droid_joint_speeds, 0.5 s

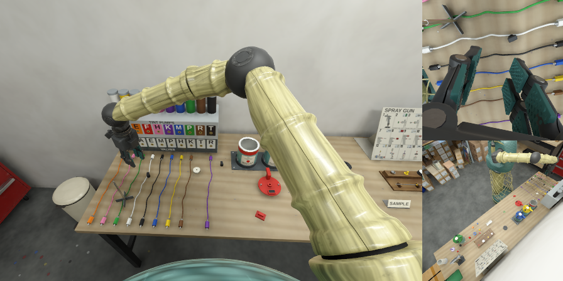R joints 106 -11 62 79 -66 -64 20, 669 332 209, 0 0 -100, 86 -51 0, 40. Torso joints 764. Base. Camera 133 -1 817, 73 0 -68, -1 -100 0

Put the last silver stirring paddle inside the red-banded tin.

[0.02, -0.10, 0.01, -0.03, 0.03, 0.01, 0.07, 0.64, 0.000, 0.000, 0.000, -0.002]
